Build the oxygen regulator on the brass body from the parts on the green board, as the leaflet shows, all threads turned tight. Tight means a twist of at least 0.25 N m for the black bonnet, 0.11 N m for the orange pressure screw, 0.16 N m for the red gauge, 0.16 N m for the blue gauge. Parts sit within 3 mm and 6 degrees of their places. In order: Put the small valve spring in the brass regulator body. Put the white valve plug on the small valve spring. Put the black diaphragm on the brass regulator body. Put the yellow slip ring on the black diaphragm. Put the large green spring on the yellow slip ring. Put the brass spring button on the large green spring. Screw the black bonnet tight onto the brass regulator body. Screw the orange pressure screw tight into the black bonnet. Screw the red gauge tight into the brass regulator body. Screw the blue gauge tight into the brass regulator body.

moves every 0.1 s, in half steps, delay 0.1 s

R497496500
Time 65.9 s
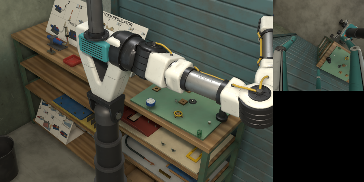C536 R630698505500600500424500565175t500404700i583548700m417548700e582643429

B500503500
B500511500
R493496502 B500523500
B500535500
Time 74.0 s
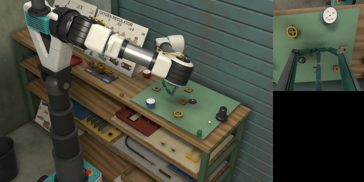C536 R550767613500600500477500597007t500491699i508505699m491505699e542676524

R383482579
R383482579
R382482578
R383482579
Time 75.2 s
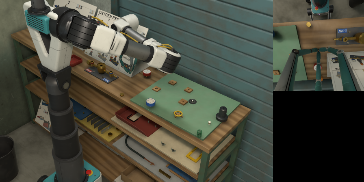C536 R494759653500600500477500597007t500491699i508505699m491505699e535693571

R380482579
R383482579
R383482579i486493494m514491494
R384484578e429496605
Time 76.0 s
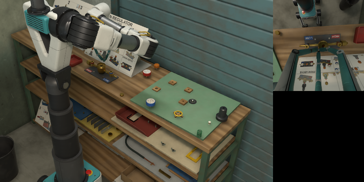C536 R459755677500600500477500597007t500491699i508505699m491505699e514695607

R488532505
R496518502
hold
hold
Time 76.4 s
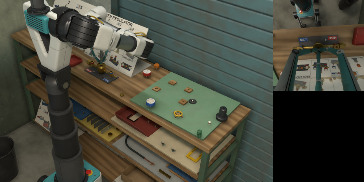C536 R454761680500600500477500597007t500491699i508505699m491505699e510698608

hold
hold
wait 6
R497502500498500499500
R497508500
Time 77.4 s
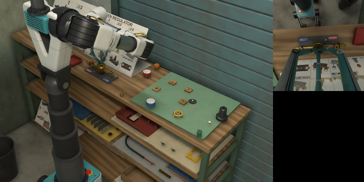C536 R454761680500600501477499597007t500491699i508505699m491505699e510698608

R497512500
R498514499
R498512499
R498512499
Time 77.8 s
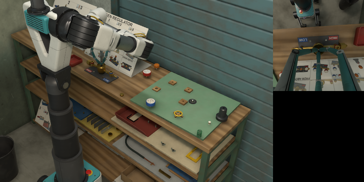C536 R454763680500600500477500597007t500491699i508505699m491505699e510699608

R497508500
hold
hold
hold
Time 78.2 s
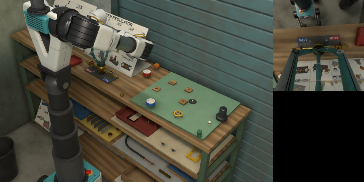C536 R454765680500600500477500597007t500491699i508505699m491505699e510699608

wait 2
Rt500505498i493496497m507496497
Rt500499500i500500501m500500501
Ri501500500m499500500
Rt500499500i501501500m499501500
Rt500498500i501501499m498501499
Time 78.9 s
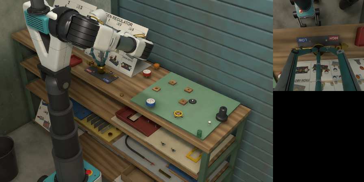C536 R454765680500600500477500597010t500489699i510506700m489506700e510699608

Rt500497500i502501500
Rt500497500i502501500m498501500
Rt500498500i502501500
Rt500498500
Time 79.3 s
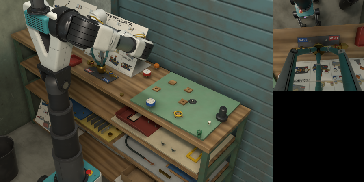C536 R454765680500600500477500597016t500486699i512508699m487507699e510699608

Rt500499500i501500500
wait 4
R496500499
hold
hold
R501480496500498500500t500496500i504502500m496502500
R512464489
R540460466
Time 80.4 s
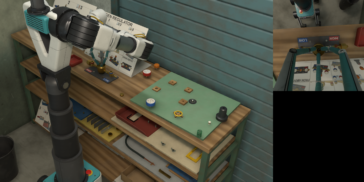C536 R454764680500600500477500597022t500482699i515509699m485509699e510699608

R569470440498498499500
R593484421498496499500
R603492412
R607498407500496500500
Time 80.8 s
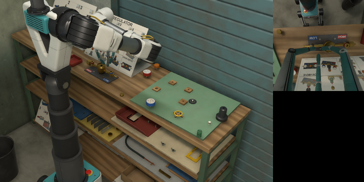C536 R463759673500600500476500597025t500481699i517510699m483509699e518697600

R607498407e575478380
R607498407500496500500
R607498407
R607498408498496499500
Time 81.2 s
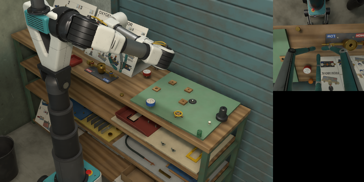C536 R484759655500600501473499596025t500481699i517510699m483509699e531695580

R607498407
R607498407498496499500
R607498407
R609498406500496500500
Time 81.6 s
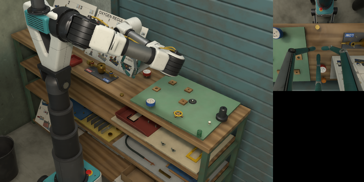C536 R503759640500600500472500596025t500481699i517510699m483509699e539690559

R609498406
R609498406500496500500
R609498406
R607498407498496499500
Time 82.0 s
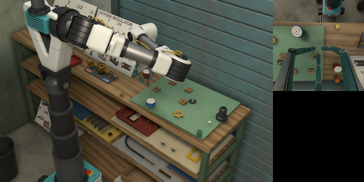C536 R521760625500600501470499595025t500481699i517510699m483509699e542682538

R607498407
R607498407498496499500e489440404
R609496406
R610496407500496500500
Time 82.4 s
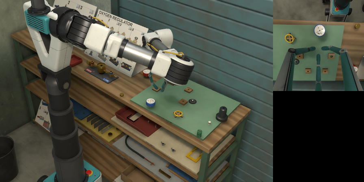C536 R539760609500600500468500595025t500481699i517510699m483509699e541673521

R609498406
R609498406
R607498407498496499500
R607498407
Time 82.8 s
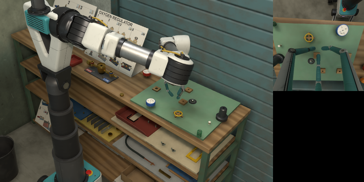C536 R558760594499600500466500594025t500481699i517510699m483509699e538665508

R607496407500496497500
R610496407501496498500
R609496406
R607500407
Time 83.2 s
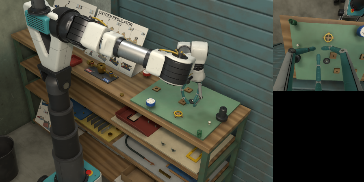C536 R576760579500600500464500593025t500481699i517510699m483509699e536660501

R601506412498498499500
R578524433500496497500
R549544455
R522548477
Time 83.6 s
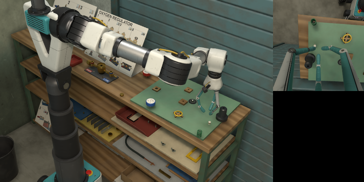C536 R592762565499600500462499593025t500481699i517510699m483509699e535658499

R508540491
R500524497
R497510500
hold
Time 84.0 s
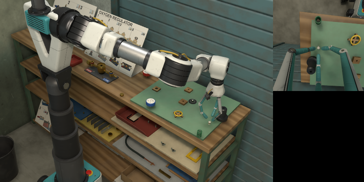C536 R594769563500600500462500592025t500481699i517510699m483509699e535661501

hold
hold
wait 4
R496508499
R494518498
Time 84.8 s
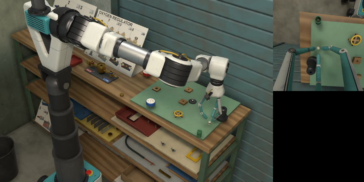C536 R594769563500600500462500592025t500481699i517510699m483509699e535661501

R494528498
R496528499
R494522500500500500500
R494516500
